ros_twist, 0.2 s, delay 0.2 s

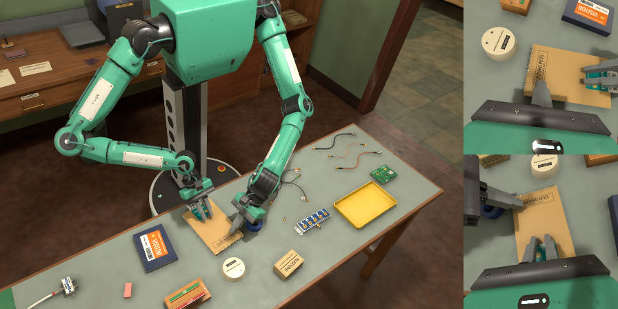R 492 -248 34, 58 8 -81, 6 -100 -5, 17. L 589 -197 26, 7 -60 -80, -99 -10 0, 0. Camera 1101 -622 1061, -56 43 -71, 55 83 6

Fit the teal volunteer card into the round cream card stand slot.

right_twist: {linear: {x: -0.106, y: 0.019, z: 0.070}, angular: {x: 1.29, y: -0.30, z: -1.14}}
right_gripper: {position: 0.042}
left_twist: {linear: {x: -0.108, y: -0.067, z: 0.028}, angular: {x: 0.00, y: 0.00, z: 0.00}}
left_gripper: {position: 0.000}
